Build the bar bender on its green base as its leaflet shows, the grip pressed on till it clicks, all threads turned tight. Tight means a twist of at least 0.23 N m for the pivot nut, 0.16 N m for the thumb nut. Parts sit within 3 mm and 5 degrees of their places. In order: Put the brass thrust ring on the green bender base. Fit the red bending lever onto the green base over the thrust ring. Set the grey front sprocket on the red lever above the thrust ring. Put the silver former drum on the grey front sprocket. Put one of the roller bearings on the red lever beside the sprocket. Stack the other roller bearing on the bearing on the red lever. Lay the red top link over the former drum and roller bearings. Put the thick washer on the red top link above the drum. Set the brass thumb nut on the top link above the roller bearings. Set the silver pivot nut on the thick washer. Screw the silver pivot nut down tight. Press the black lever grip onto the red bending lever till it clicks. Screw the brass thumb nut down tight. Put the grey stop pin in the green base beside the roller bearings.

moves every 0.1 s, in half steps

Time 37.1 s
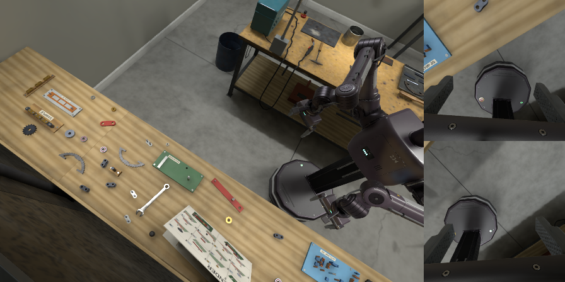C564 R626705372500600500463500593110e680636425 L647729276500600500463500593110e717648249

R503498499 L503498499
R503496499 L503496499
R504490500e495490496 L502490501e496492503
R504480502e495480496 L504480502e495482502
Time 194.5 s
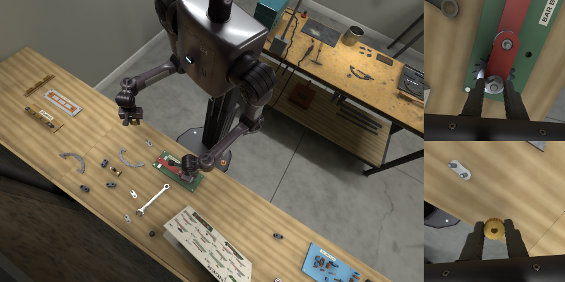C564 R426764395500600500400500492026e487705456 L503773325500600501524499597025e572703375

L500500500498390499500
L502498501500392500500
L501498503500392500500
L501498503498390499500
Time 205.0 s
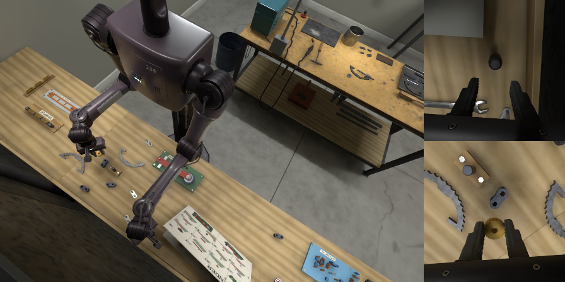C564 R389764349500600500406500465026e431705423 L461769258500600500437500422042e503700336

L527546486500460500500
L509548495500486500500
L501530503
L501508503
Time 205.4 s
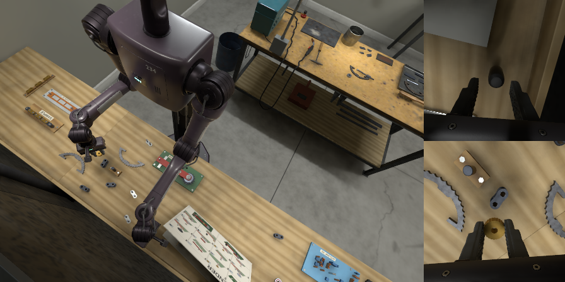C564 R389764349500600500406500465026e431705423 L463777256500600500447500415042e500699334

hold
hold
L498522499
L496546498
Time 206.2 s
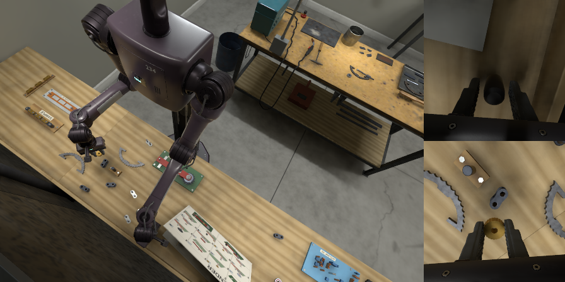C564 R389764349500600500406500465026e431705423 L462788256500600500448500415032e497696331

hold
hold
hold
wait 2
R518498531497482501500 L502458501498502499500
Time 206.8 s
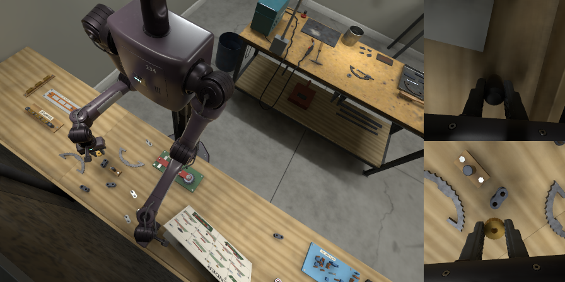C564 R389764349500600500406500465026e431705423 L462788256500600500448500415023e497697331

R538498560496464505500 L502416501
R557498580495448506500 L500388509495506502500
R569498582495438506500 L498374517491516505500
R582498559495432506500 L493370523483530507500
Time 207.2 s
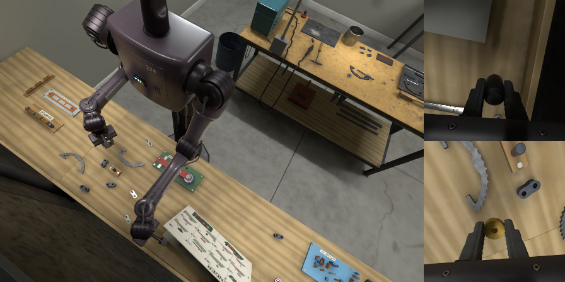C564 R401764364496600495425494434026e429699445 L462766257498600495442495418023e504701338

R593500529497430505500 L489374528475542510500
R601502493500430504500 L486378533466550510500
R604502463502434505500 L485378535463554509500
R605500448502438505500 L487378536460556505500
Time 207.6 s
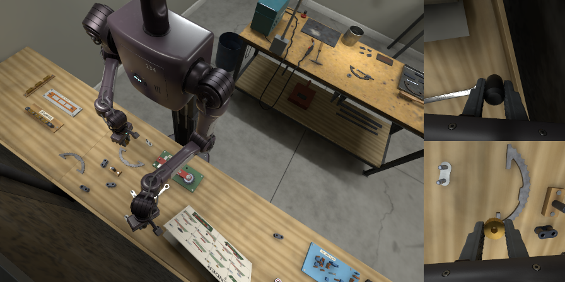C564 R422764364495600493469492405026e407695450 L458738265485596475419474447023e518705349

R605498439503438504500 L490380535459552502500
R602498436503438504500 L492400531464542501500
R598498434503440504500 L492428525473530500500
R586498428503436504500 L496462513485516499500
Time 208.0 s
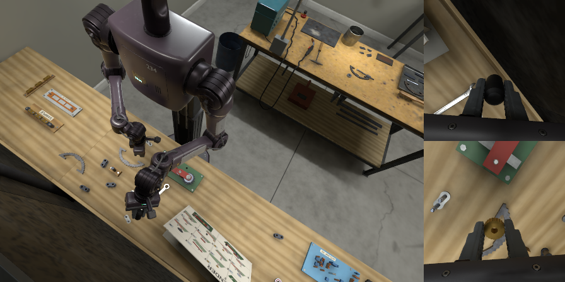C564 R444764350495600493516494401026e411703430 L456717271474586457408464484023e530705351

R568498419505432503500
R533498412509432500500
R502498412511438496500
R486498433507452495500
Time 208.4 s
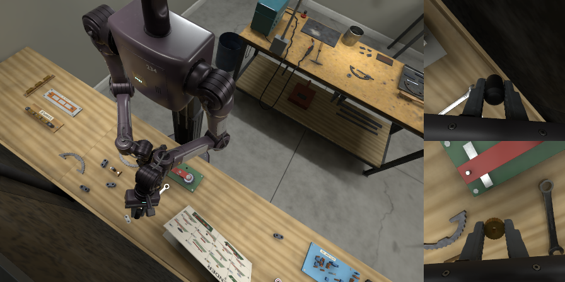C564 R453764331498600498562499421026e424705407 L456716271473586456408464486023e531704351

R481496457504470497500e514494456
R484496481503486499500e507498481
hold
hold
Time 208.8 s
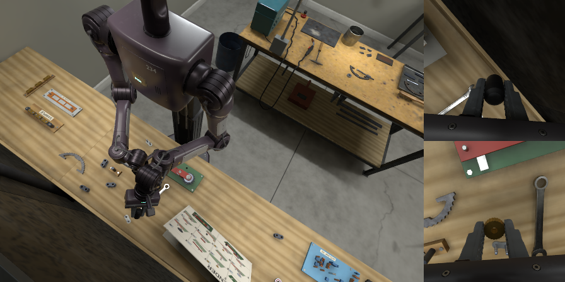C564 R450764325500600500572500431026e426704402 L456716271473586456408464486023e532704351

R499500502
hold
hold
hold
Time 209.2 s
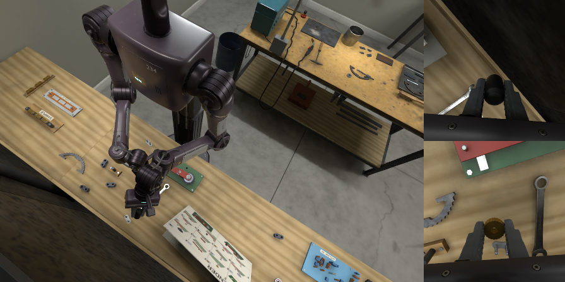C564 R450764325500600500572500431026e426704401 L456716271473586456408464486023e532704351

R498498504 L498496504
R499498506
L498498504
hold
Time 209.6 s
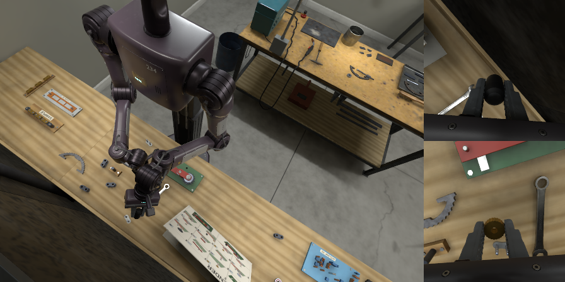C564 R450764325500600500572500431026e426704402 L456716271473586456408464486023e532704351

R499498502
hold
B497502505
B490507518
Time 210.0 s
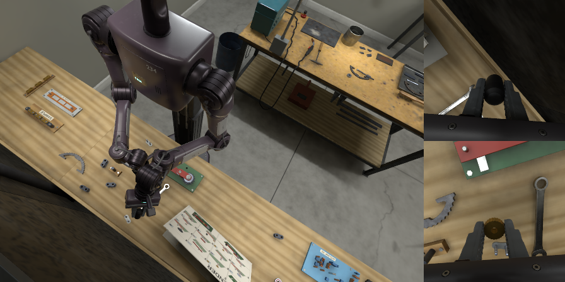C564 R451764325500600500573500431026e427704402 L458716271474586456408464485023e532704351

B479513536
B470518551
B465521559
B465521558
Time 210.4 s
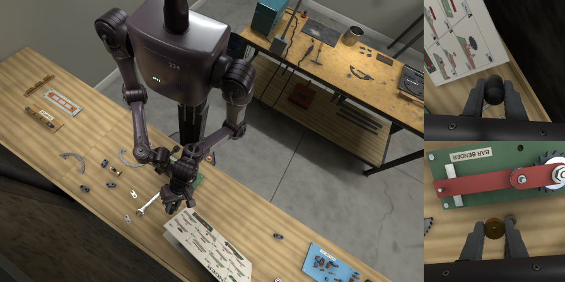C564 R478764329500600500583500444026e439704401 L493716277481586452412464471023e552704366

B471518549
B480512534
B492505515
hold
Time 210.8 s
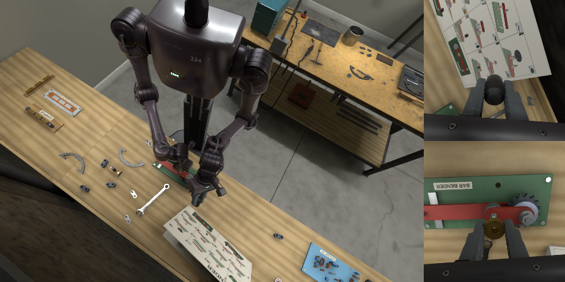C564 R492764333499600500587501451026e449704401 L511715283484585450414463464023e564704377

hold
hold
hold
hold
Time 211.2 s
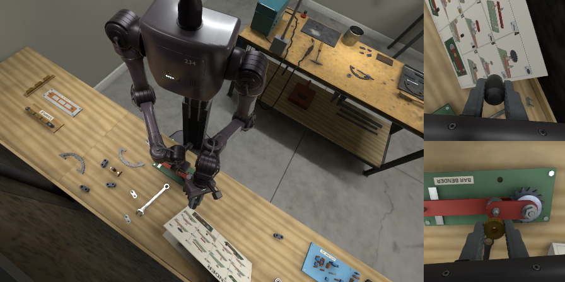C564 R490764332500600500587500451026e449704400 L510716281485586451414464464023e563704377

hold
hold
hold
hold
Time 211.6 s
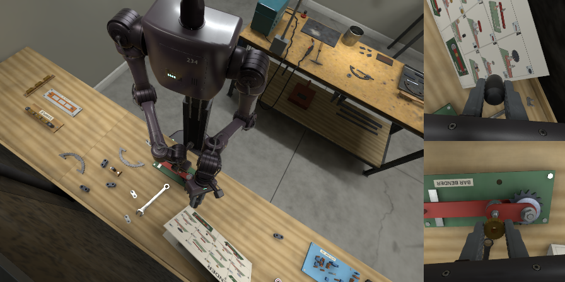C564 R491764332500600500587500451026e449704401 L510716282485586451414464464023e564704377

R500514500
R502528501
R497530501
R497524501
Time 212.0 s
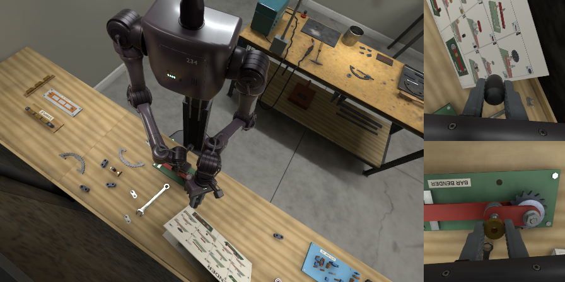C564 R491770332499600500587501451026e444703397 L510716282485586451414464464023e564704377

R497512501
hold
hold
hold
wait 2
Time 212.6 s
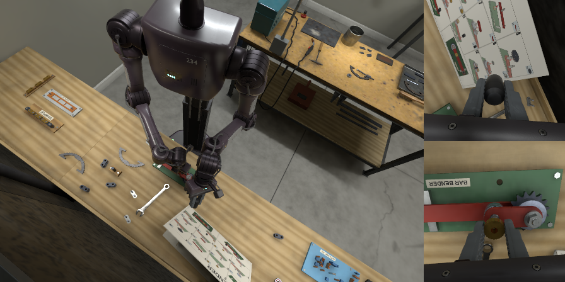C564 R490771332500600500587500451026e442703396 L510716282485586451414464464023e564704377

R501500503
R500502504498500499500
R500504504
R501506503
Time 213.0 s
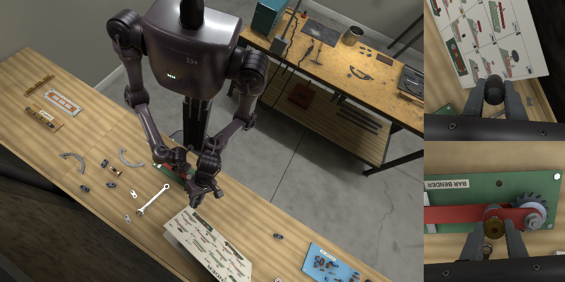C564 R491772332500600500587500451026e441703396 L510716282485586451414464464023e564704377

R499508502
R497508501
R499508502
R499508502
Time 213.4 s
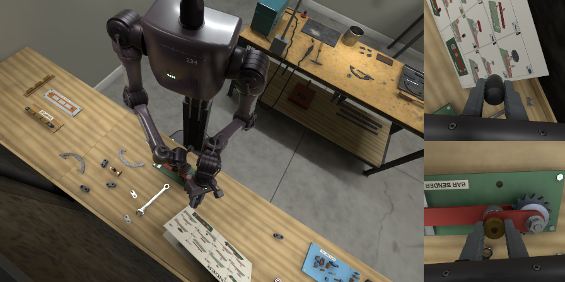C564 R491774332500600500587500451026e440703395 L510716282485586451414464464023e564704377

R499498502
hold
hold
hold
hold
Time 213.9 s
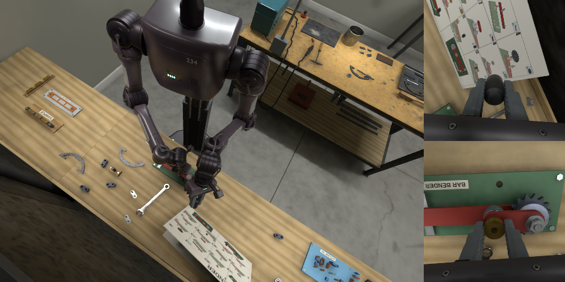C564 R491774332500600500587500451026e440703395 L510716282485586451414464464023e564704377

hold
R499498502499550497500
R499498502499598497500
R499498502500616500500
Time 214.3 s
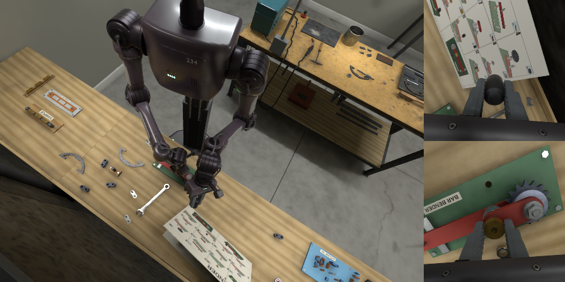C564 R491774332500600500555500416026e441704399 L510716282485586451414464464023e564704377

R499498502501618498500
R499498502499616497500
R499498502500616500500
R500498500500616500500
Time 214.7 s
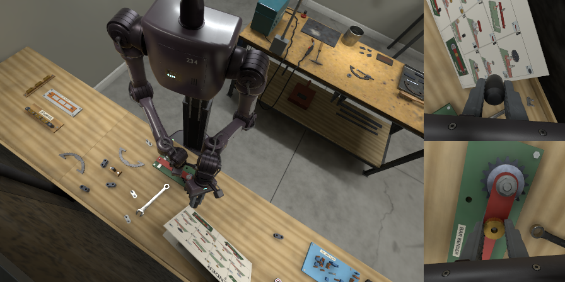C564 R491774332500600500469500405026e444705407 L510716282485586451414464464023e564704377

R500498500500616500500
R500498500501616498500
R500498500499616497500
R500498500500616500500
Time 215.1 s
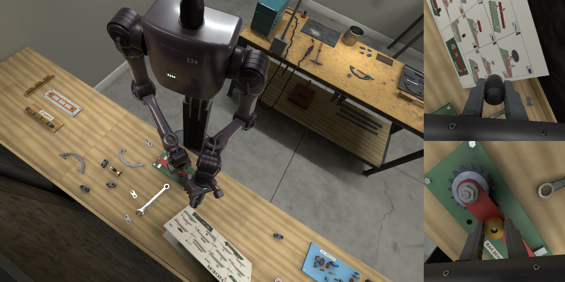C564 R491774332500600500407500464026e446705410 L510716282485586451414464464023e564704377

R500498500501618498500
R500498500499618497500
R499498502498616499500
R499498502499616497500
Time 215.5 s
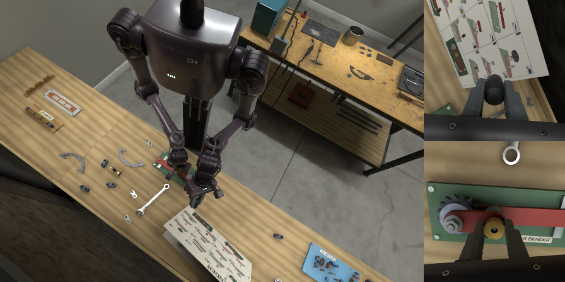C564 R491774332500600500413500550026e450705411 L510716282485586451414464464023e564704377

R499498502499616497500
R499498502499616497500
R499498502499614497500
R499498502498596499500e520496496
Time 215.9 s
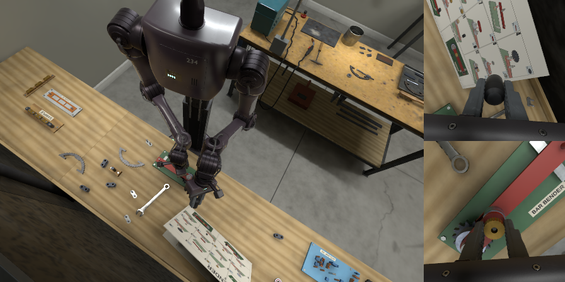C564 R491774332500600500482500598026e456704410 L510716282485586451414464464023e564704377

R499498502500572500510e503500499
R499498502500540500500
R498498504498514499500
hold
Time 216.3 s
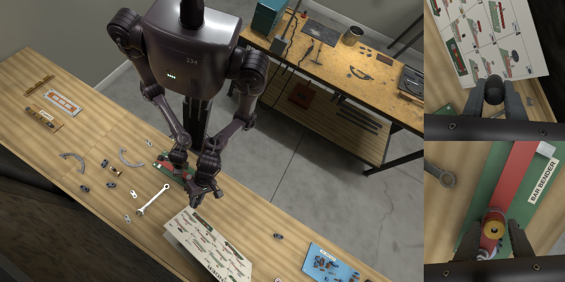C564 R491774332501600499508501600036e457704410 L510716282485586451414464464023e564704377

hold
hold
R499500502500452500500
R497500501500406500500
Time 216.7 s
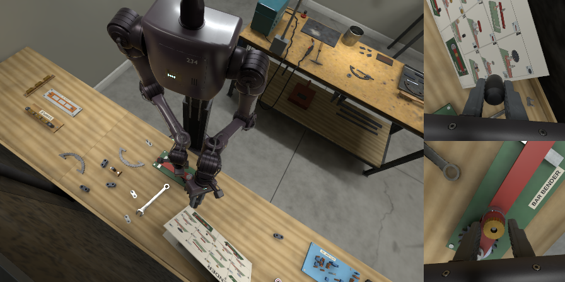C564 R491774332500600500483500598036e456704410 L510716282485586451414464464023e564704377

R497498501500392500500
R499498502500392500500
R498500504500390500500
R499498502498390499500
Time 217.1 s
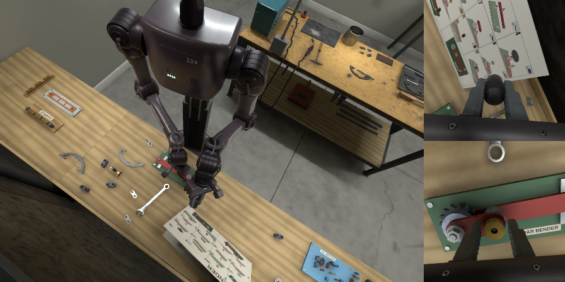C564 R491774332500600500415500553036e450705411 L510716282485586451414464464023e564704377

R499498502498392499500
R501498503500392500500
R499500502500390500500
R499500502500390500500
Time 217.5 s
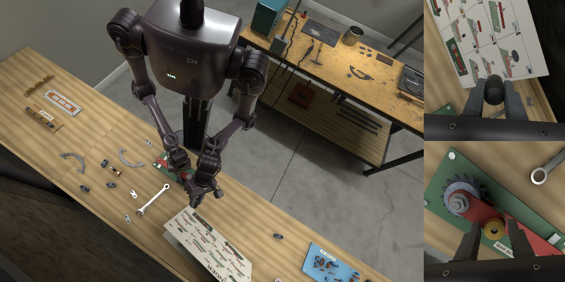C564 R491774332500600500404500472036e446705410 L510716282485586451414464464023e564704377

R499498502500392500500
R499498502500392500500
R499500502498390499500
R500500504498390499500
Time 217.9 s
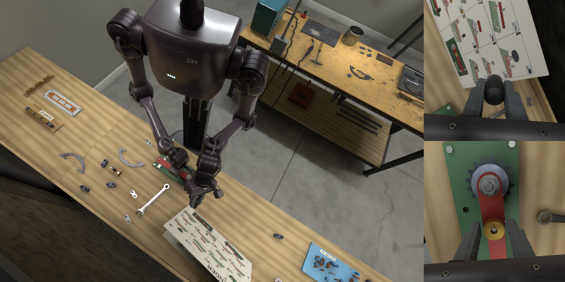C564 R491774332500600499456500410036e444705407 L510716282485586451414464464023e564704377

R498498504500390500500
R499498502500392500500
R501498503500392500500
R501500503499390502500
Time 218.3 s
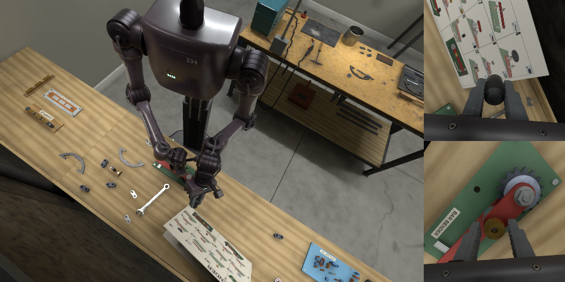C564 R491774332500600500537499407036e442704401 L510716282485586451414464464023e564704377

R499500502500390500500e479486446
R499498502500400500480
R499498502500438500500
hold
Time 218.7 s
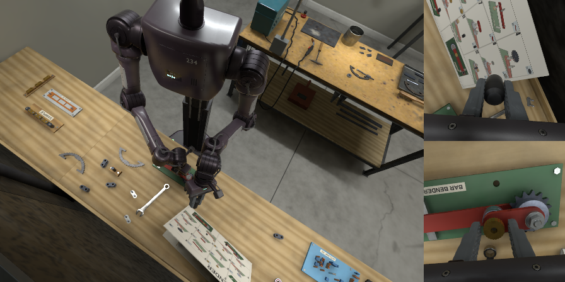C564 R491774332500600499583500444036e437701391 L510716281485586451414464464023e564704377

hold
R500498504
R500498504500500500500
R500498504500508500500
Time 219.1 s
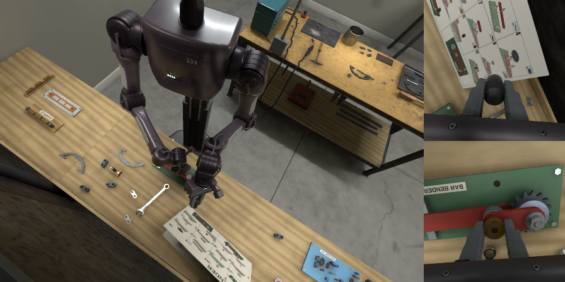C564 R491774332500600500583500444026e437701391 L510716282485586451414464464023e564704378

R501498503500550500500
R501498503501594498500
R501498503501612498500
R501498503500616500500
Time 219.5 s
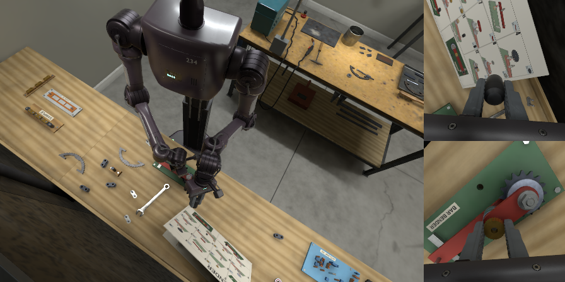C564 R491774332500600500529500404026e441703398 L510716282485586451414464464023e564704378

R501498503500618500500
R501498503501618498500
R501498503501618498500
R501498503501618498500
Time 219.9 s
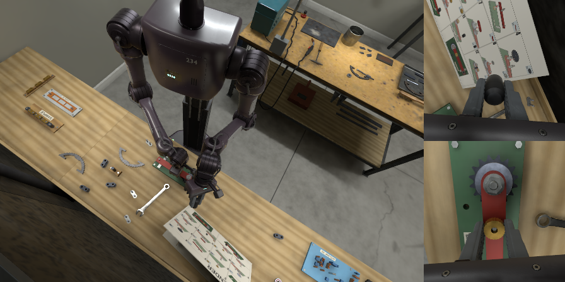C564 R491774332500600500445500417026e443705406 L510716282485586451414464464023e564704377

R499498502501618498500
R499498502501618498500
R499498502501618498500
R499498502499616497500
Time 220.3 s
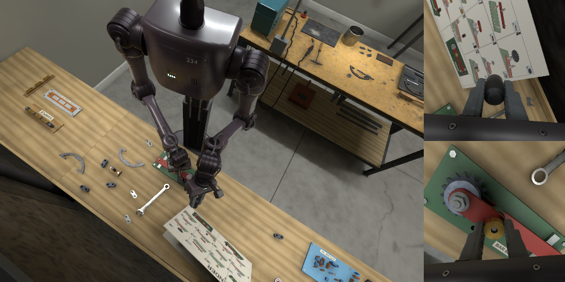C564 R491774332500600500400500491026e446705410 L510716282485586451414464464023e564704377

R499498502499614497500
R499498502499616497500
R499498502499616497500
R499498502499616497500
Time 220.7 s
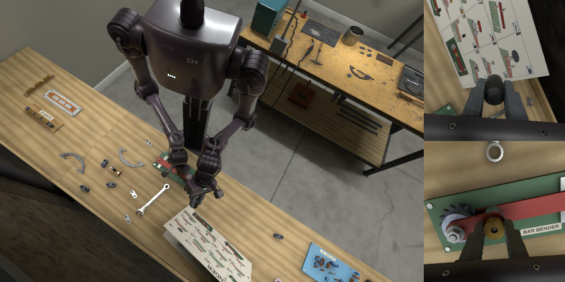C564 R491774332500600500430500571026e449705411 L510716282485586451414464464023e564704377

R499498502499616497500
R499498502498610499500
R499498502500590500500
R499498502500566500510
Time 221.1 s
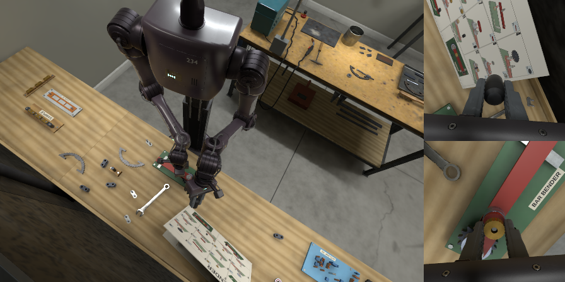C564 R491774332500600500498500600026e455704410 L510716282485586451414464464023e564704377

R499498502498534499500
hold
hold
R499498502500500500500
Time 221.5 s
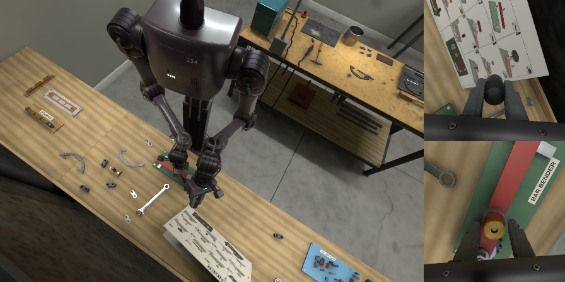C564 R491774332500600500507500600036e457704410 L510716282485586451414464464023e564704377

hold
hold
hold
R498498504500452500500
R498498504500406500500
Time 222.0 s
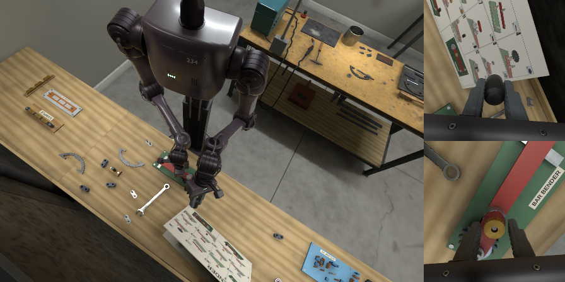C564 R491774332500600500483500598036e456704410 L510716282485586451414464464023e564704377

R496500503498392499500
R497500501498390499500
R498500504500390500500
R499498502500392500500
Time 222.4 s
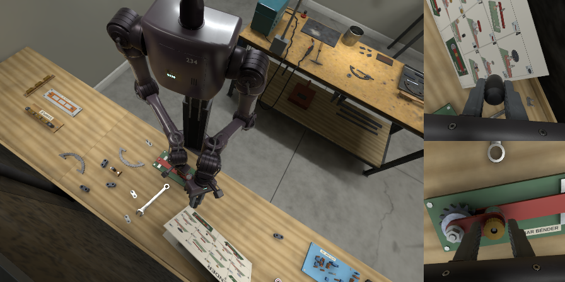C564 R491774332500600500415500553036e450705411 L510716282485586451414464464023e564704377

R499498502500392500500
R499498502500390500500
R499498502500390500500
R499498502498392499500
